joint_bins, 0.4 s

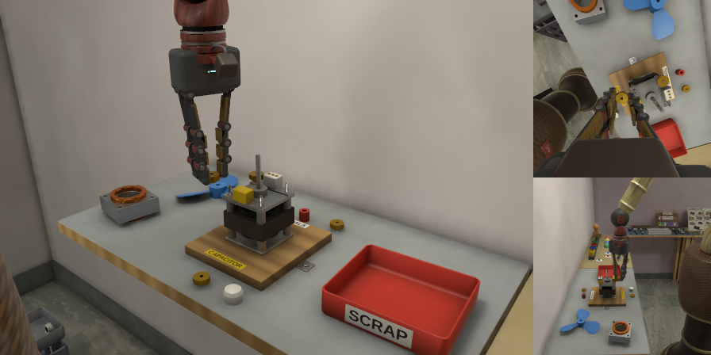R joints -22 12 40 95 0 32 -62, 507 190 159, 0 0 -100, 99 -11 0, 22. Torso joints 313. Camera 171 -415 422, 54 75 -38, 80 -59 -1

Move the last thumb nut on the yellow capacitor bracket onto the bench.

117 128 145 142 128 99 139 29 128
